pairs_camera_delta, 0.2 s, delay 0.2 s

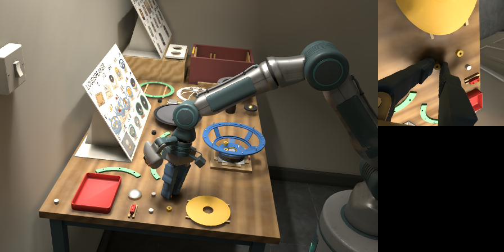R -64 199 1166, -25 93 27, -60 7 -79, 16. Base. Camera 762, 8 -87 -49

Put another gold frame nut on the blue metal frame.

position x=-1 y=+9 z=+3 rotation rx=+0.0 ry=+0.0 rz=+0.2 | base forward=+0 left=+0 turn_left=+0.0
